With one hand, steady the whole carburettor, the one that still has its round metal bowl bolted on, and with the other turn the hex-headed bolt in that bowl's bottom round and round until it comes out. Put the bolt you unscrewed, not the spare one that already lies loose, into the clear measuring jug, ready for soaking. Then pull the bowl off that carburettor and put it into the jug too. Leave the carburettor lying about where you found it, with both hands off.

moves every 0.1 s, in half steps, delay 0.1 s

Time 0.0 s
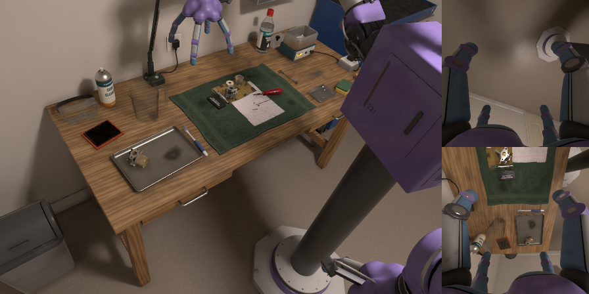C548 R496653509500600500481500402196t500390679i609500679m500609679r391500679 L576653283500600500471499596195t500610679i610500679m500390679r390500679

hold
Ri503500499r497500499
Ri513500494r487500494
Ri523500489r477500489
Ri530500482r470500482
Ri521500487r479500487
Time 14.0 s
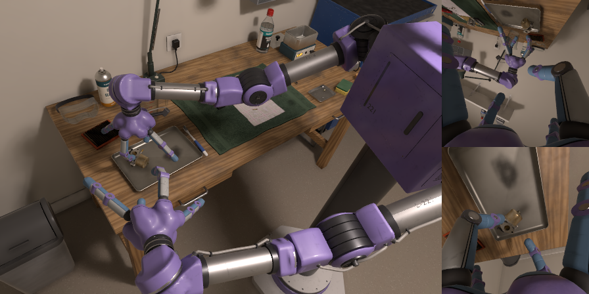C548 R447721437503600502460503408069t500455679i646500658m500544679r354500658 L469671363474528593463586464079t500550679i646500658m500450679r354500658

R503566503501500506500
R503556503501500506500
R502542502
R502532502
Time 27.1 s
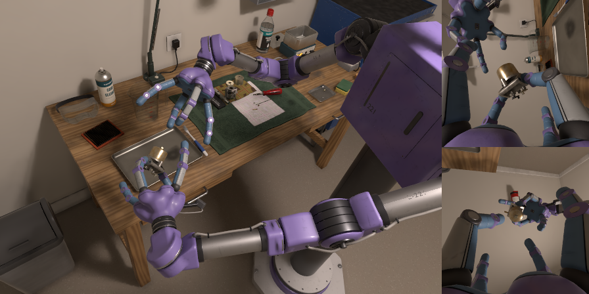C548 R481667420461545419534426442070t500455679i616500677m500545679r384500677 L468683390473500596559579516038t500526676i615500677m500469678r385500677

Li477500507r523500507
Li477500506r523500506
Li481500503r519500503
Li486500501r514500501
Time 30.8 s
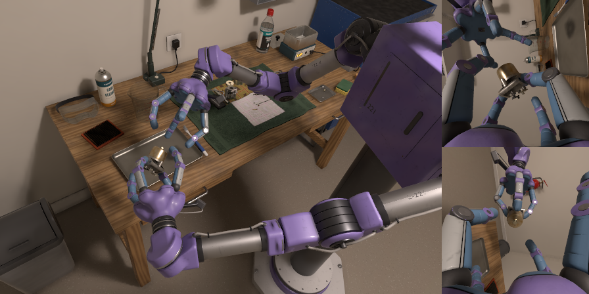C548 R478671413460543419409468528087t500440679i646500658m500546677r354500657 L468683390473501596559579516038t500526676i574500684m500469678r426500684

R496506491474528449500t500512500m500487488
R498506492474528449500t500513495m500488492
R498506490474528449500t500513490m500489495
R496508491474528449500t500511488m500491498
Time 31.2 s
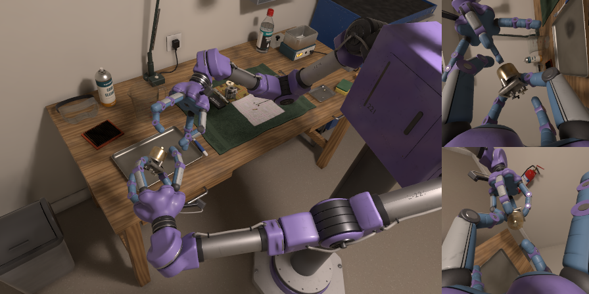C548 R478673411459542419414511549055t500456676i646500658m500531664r354500657 L468683390473501596559579516038t500526676i574500684m500469678r426500684

R496506491472528449500t500511489
R498504490472528447500t500510494m500495500
R498504490473528447500t500507497m500495500
R495506489474526449500t500505499m500495500
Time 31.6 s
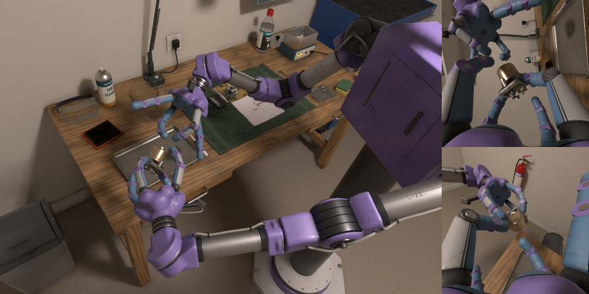C548 R477674409459542419438553558032t500471663i646500658m500523663r354500657 L468683390473501596559579516038t500526676i574500684m500469678r426500684

R496506491475524454500t500504500
R499504494479520464500t500504500
R499502496488514476500t500506500
R500500498495506489500t500505500
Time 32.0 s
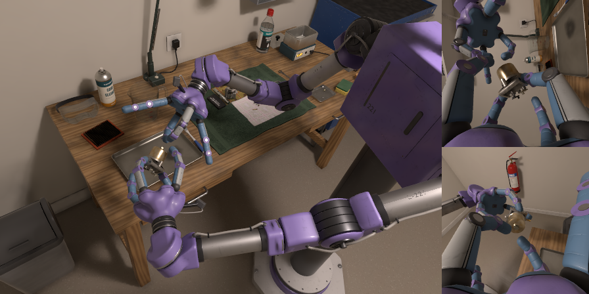C548 R476675407459541419468577555023t500476663i646500658m500519663r354500657 L468683390473501596559579516038t500526676i574500684m500469678r426500684

Rt500502499m500497498r501500501
R500500500t500502500m499500500r500500501
Rm500501500
R500502498
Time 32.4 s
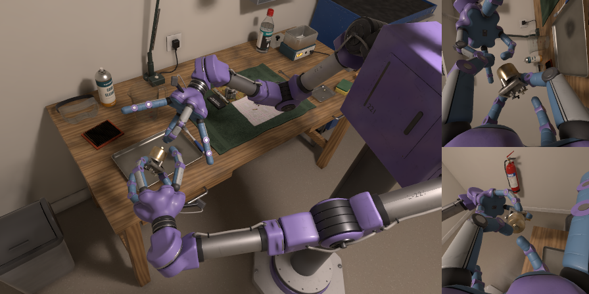C548 R476675407459541419471578555017t500481663i646500658m500518662r353500657 L468683390473501596559579516038t500526676i574500684m500469678r426500684

R494504493500500502500
R491506486503498503500
R489508480503498503500r499500499
R490508482503500503500
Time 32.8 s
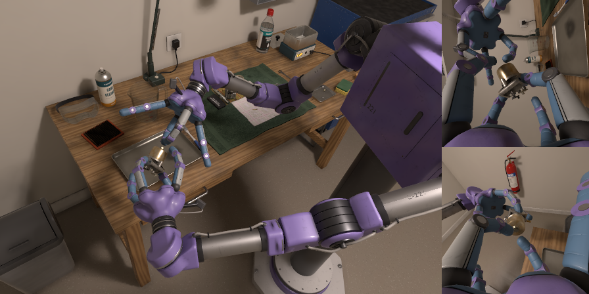C548 R475676405459541419469577555018t500481663i646500658m500519663r355500659 L468683390473501596559579516038t500526676i574500684m500469678r426500684

R493508485
R493506489r498500498
hold
hold
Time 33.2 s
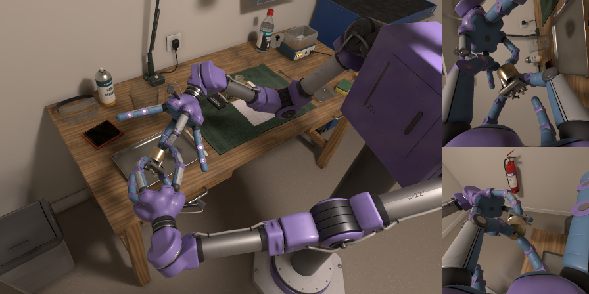C548 R473678402458542419468577556018t500481663i646500658m500519663r356500659 L468683390473501596559579516038t500526676i574500684m500469678r426500684

hold
R500500498
R499502496
hold
hold
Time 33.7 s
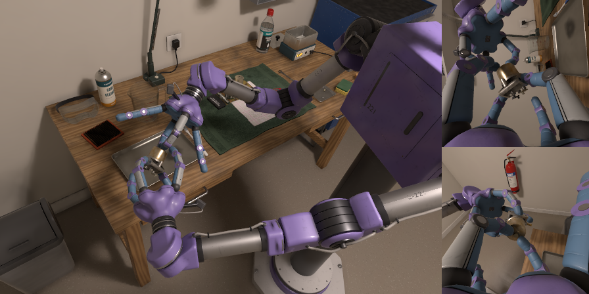C548 R473678401458542419468577556018t500482663i646500658m500519663r356500659 L468683390473501596559579516038t500526676i574500684m500469678r426500684

hold
R498502498
R497502497
hold
Rt500499500
hold
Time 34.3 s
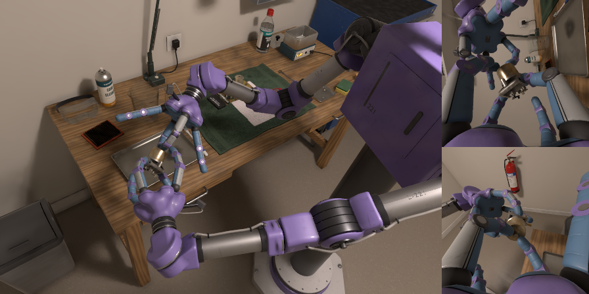C548 R473678401458542419468577556018t500481662i646500658m500519662r356500659 L468683390473501596559579516038t500526676i574500684m500469678r426500684

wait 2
R503498505m499500501
R506496509t500500501
R504496507
hold
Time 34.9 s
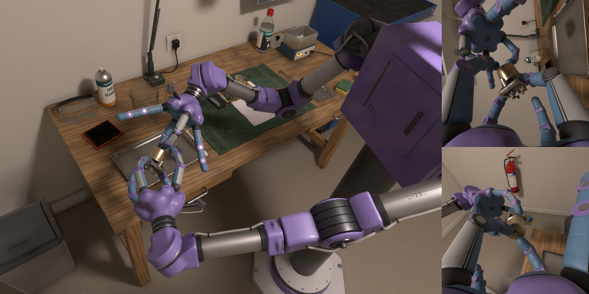C548 R473677402458542419468577556018t500481663i646500658m499519663r356500659 L468683390473500596559579516038t500526676i574500684m500469678r426500684

R500498502m501500500
hold
hold
Rt500505500m500495500r498500498
hold
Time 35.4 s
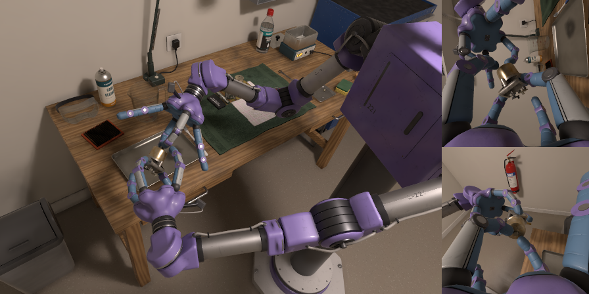C548 R473677402458542419468577556018t500481663i646500658m500519663r356500659 L468683390473500596559579516038t500526676i574500684m500469678r426500684

Rt500505500m500494500
Rt500505500m500494500
Rt500505500m500494500
R500498500t500505499m500494499
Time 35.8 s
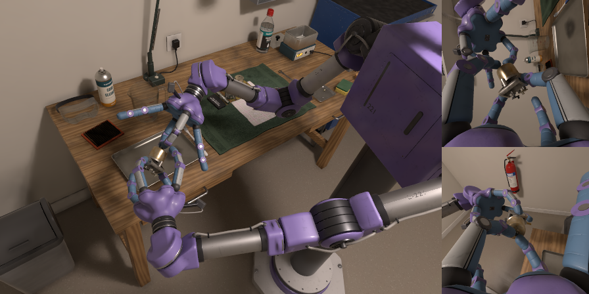C548 R473677402458542419468577556005t500488663i646500658m500512664r357500660 L468683390473501596559579516038t500526676i574500684m500469678r426500684

Rt500504496m500493494r498500498
Rt500513488i497500503m500479481r501500501
Rt500521479i493500506m500469467r504500504
Rt500523477i492500507m500466462r507500506
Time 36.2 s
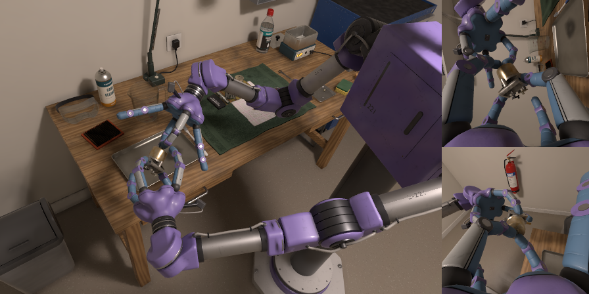C548 R473677403458542419468577556003t500489664i645500658m500511664r358500661 L468683390473500596559579516038t500526676i574500684m500469678r426500684

Rt500524477i492500506m500465462r509500506
Ri492500506r508500506
Ri492500506r508500505
Ri492500505r508500505
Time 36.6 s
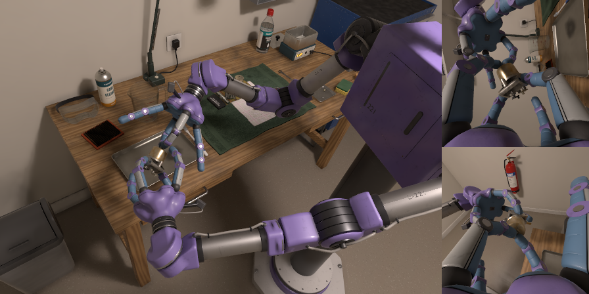C548 R473677402458542419469577556003t500490664i635500667m500512664r367500668 L468683390473500596558579516038t500526676i574500684m500469678r426500684

hold
Rr506500504
Ri495500503r505500503
R500500500501498504500i493500503
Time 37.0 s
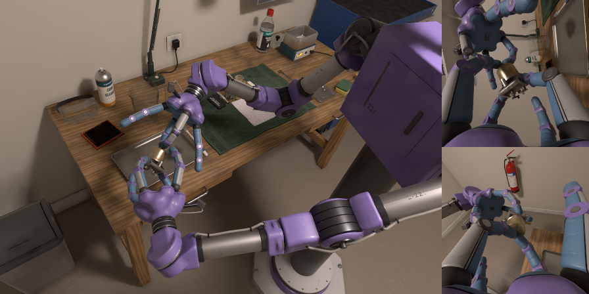C548 R473677403458542419469577556002t500490664i627500672m500512665r375500673 L468683390473500596558579516038t500526676i574500684m500469678r426500684

R500500500504496507500i494500503r501500500
R500500500505494511500i496500502r501500500
R500500498507494513500i495500502r501500500
R500500500507494513500r503500501
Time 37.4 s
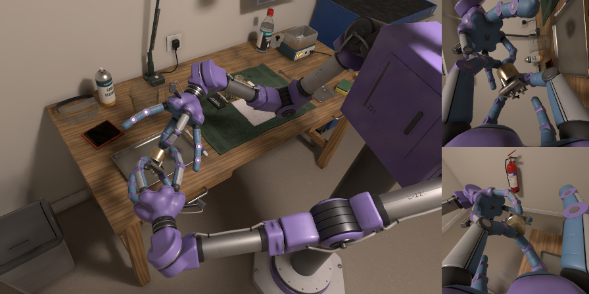C548 R474677403458541419464574557003t500490664i620500675m500512665r379500675 L468683390473500596558580516038t500526676i574500684m500469678r426500684

R500500500507494513500
R500500500505494513500m501464461r504500502
R500500498505494511500
R500500498504494509500
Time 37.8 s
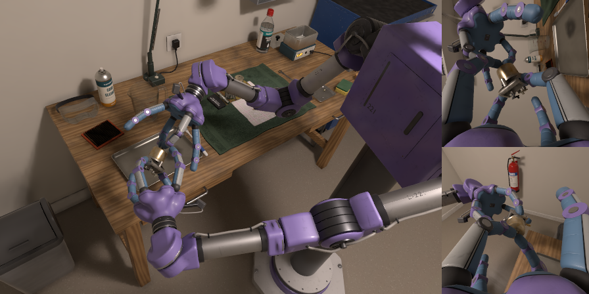C548 R474677403458541419455568558003t500489664i615500677m499512665r382500676 L468683390473500596558580516038t500526676i574501684m500469678r426500684

hold
hold
R500500500506496509500
R500502500510492516500
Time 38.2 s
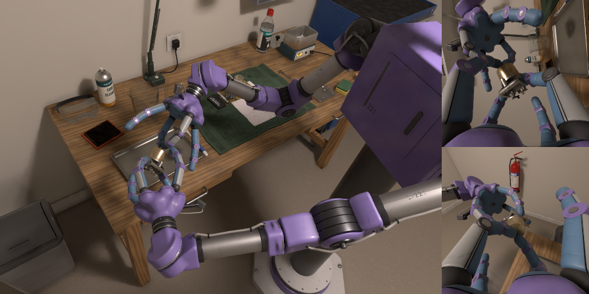C548 R474677403458541419451565558003t500489664i615500677m498512665r384500677 L468683390473500596558580516038t500526676i574502684m500469678r426500684

R500502498511490522500
R500502498512488524500
R500502500514486526500
R500502500514488526500t499524475m505464460
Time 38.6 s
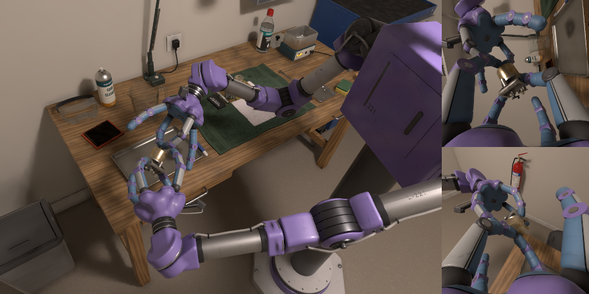C548 R473677403458541419439553559003t500489664i615500677m497512665r384500677 L468683390473500596558580516038t500526676i572505683m500469678r426500684

R500502500508492517500
hold
hold
R500502498507496511500t499524475m508464460
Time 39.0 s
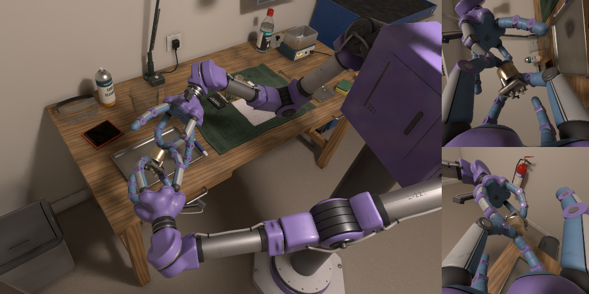C548 R473677403458541419430542558004t500489664i615500677m495512665r384500677 L468683390473500596558580516038t500526676i570501684m501469678r426500684

R502502498513490522500
R502504498514486527500
R500504500514486527500
R500504500514488526500t499524476m509464460
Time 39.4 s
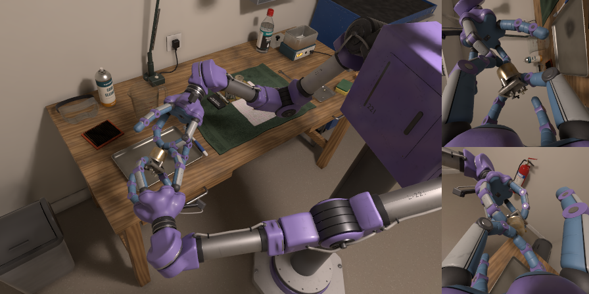C548 R474677403458541419422529555003t500489664i615500677m495512665r384500677 L468683390473500596558580516038t500526676i570501683m500469678r426500684

R500502498514488524500t499524476
R500502498511488520500t499524476
R498500498508490519500t498523476m508464460
Rt498523476
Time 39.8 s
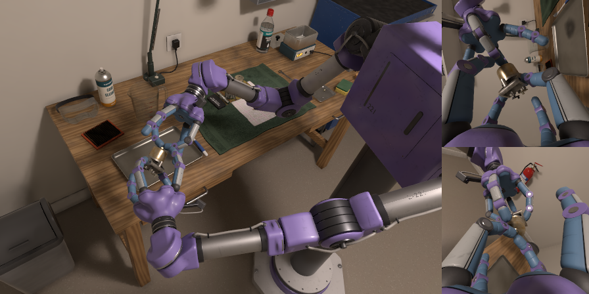C548 R474677403458542419414509550003t500490664i615500677m496512665r384500677 L468683390473501596559580516038t500526676i573500684m500469678r426500684

R500500498t498523476
R500500498500500500500t498523476
Rt498523477
Rt498523477m508464460
R500500498500498502500t498523477
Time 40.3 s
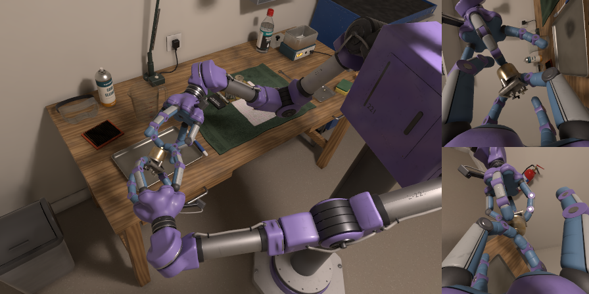C548 R473677403458541419412503547002t500490664i615500677m497512665r384500677 L468683390473501596559579516038t500526676i573500684m499469678r426500684

R500500498504496507500t498523477
R500500498507494511500t498523477
R500500498507494513500t498523477
R500500498505494513500t498523477
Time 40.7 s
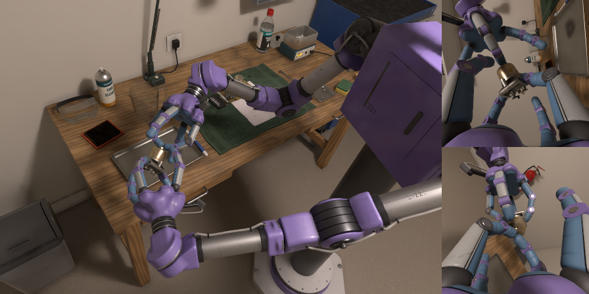C548 R474677403458542419411497545002t500490664i615500677m498511665r384500677 L468683390473500596559579516038t500526676i573500684m500469678r426500684

R500500498505494511500t498523477
R500500498504496509500t498523477
Rt498523476
Rt498523476m509464459
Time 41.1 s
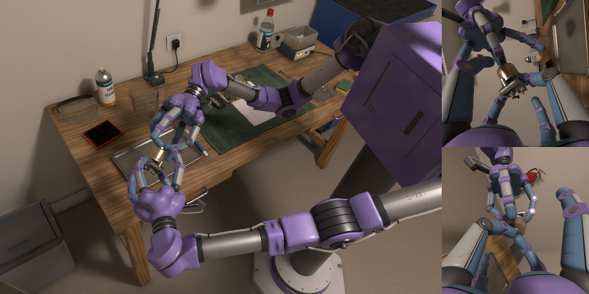C548 R474677403458541419410489542002t500490664i615500677m497512665r384500677 L468683390473500596558580517038t500526676i573500684m500469678r426500684

Rt497523476
Rt497523476
R500500498502498502500t497523476
R500500500503496505500t497523476
R500500498504494509500t497523476
R500500498505494511500t497523476m509464459
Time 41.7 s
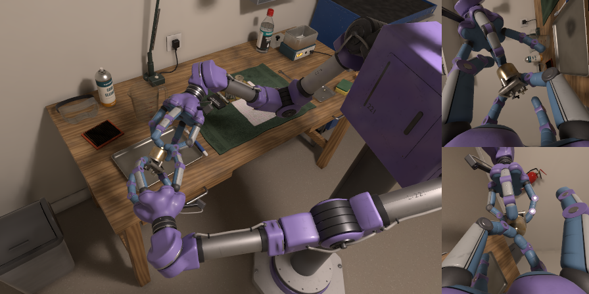C548 R474677403458542420410486541003t500490664i615500677m498512665r384500677 L468683390473500596558580517038t500526676i573500684m500469678r426500684

R500500498507494513500t497523476m510464459
R500500498507492513500t497523476
R500498498507494511500t497523476
R500498498504496507500t497524476
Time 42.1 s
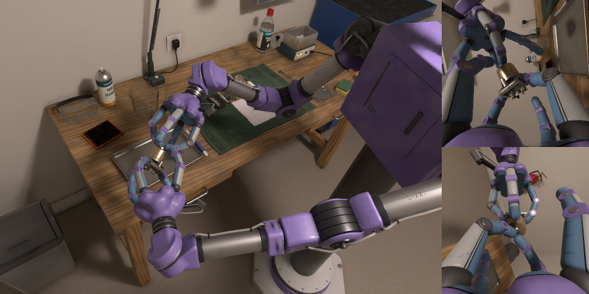C548 R474677403458542419409477536003t500489664i615500677m498512665r384500677 L468683390473500596558580517038t500526676i573500684m500469678r426500684

R500498498t497524476
Rt497524476
Rt497523476m510464459
Rt497523476
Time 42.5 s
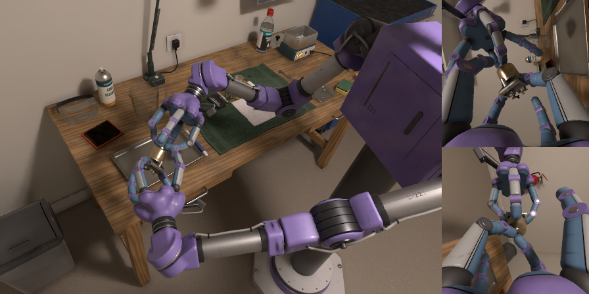C548 R474677403458542420410474534003t500489664i615500677m498512665r384500677 L468683390473500596558580517038t500526676i573500684m500469678r426500684

R500498498504496507500t497524476
R500500498509490521500t497524476
R500498498515484529500t497524476
R500498498518482535500t497524476m510464459
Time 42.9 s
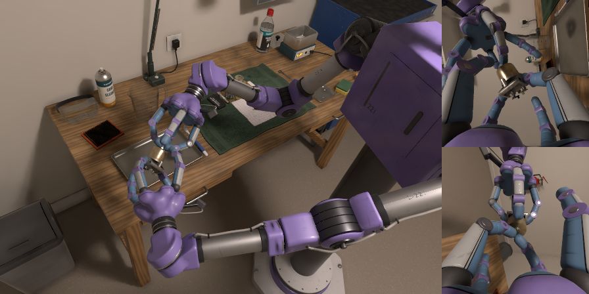C548 R474678403458541419411465529003t500489664i615500677m498512665r384500677 L468683390473500596558580517038t500526676i573500684m500469678r426500684

R500498498519480539500t496524476
R500498498520480541500t496524476
R500498498519480537500t496524476 L500502502
R500500498517484531500t500520482m497471470
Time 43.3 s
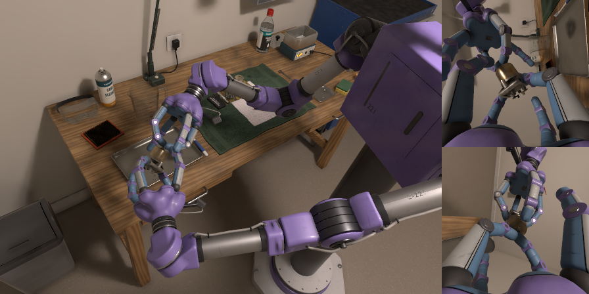C548 R473677403458541419422438510000t500494660i615500677m503506660r384500677 L468683390473500596559579516038t500526676i573500684m501469678r426500684

R500500500512488524500
R500500500508492517500
R500500500506494509500t500520481
R500500500m499470469
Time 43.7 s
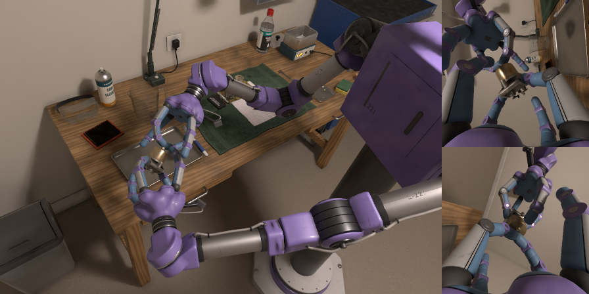C548 R473677403458541419432426498000t500494661i615500677m501506660r384500677 L468683390473500596559579516038t500526676i573500684m501469678r426500684

hold
Rt500516484i492500503m499474474r505500502
Rt500513488i491500504m499479480r508500503
Rt500509491i491500503m499484485r509500504
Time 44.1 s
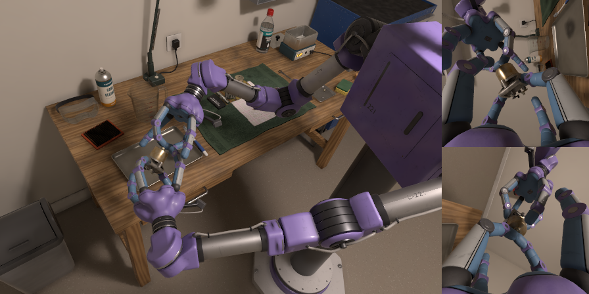C548 R473677403458542419433426496000t500494661i612500678m501506660r387500678 L468683390473500596559579516038t500526676i573500684m501469678r426500684

Rt500505494i491500503m499490490r509500503
R498498498t500501497i491500503m499496496r508500502
Rt500497501i495500502m499503501r504500501
R498498498t500497501i511500496m499503501r490500496
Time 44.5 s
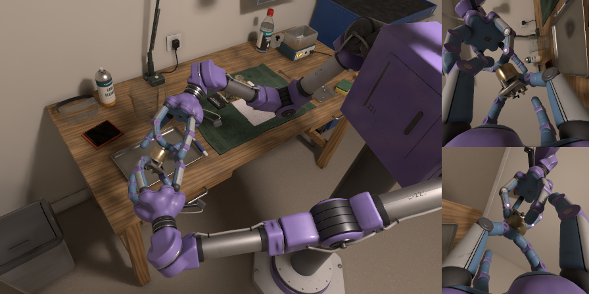C548 R473677403458542419433426496000t500491661i601500682m501506660r398500682 L468683390473501596559579516038t500526676i573500684m501469678r426500684

R498498500i520500492m499503501r482500493
R498498500t500503497i523500490m500496496r479500491
Rt500513490i517500492m500482484r484500492
Rt500520482i507500497m500472472r494500497
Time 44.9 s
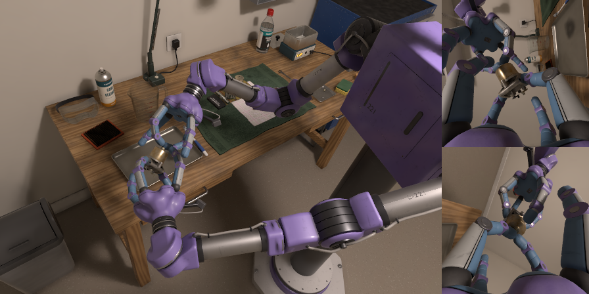C548 R473677403458542419433426496000t500491660i621500674m500507659r378500674 L468683390473501596559579516038t500526676i573500684m501469678r426500684

Rt500497504i522500484m500504505r478500484
hold
Rt500497503r484500488
R500500502t500486501m500514501
